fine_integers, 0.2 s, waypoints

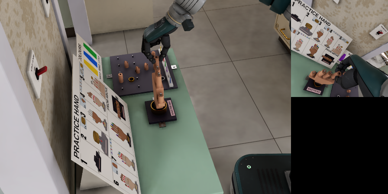R 558 18 232, 1 1 -100, 100 4 1, 7, tips 14 35 124, 24 57 125, 6 58 125, -10 42 56, -22 42 51. Base. Camera 527 902 905, 6 -72 -69, -100 -3 -6
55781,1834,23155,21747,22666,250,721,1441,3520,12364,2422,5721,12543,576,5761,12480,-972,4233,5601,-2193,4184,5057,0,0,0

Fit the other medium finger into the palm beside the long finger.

55829,1790,20805,21730,22657,254,0,1657,4773,11966,2275,5003,12323,554,5303,12248,-984,4214,5626,-2162,4186,5053,9,5,0
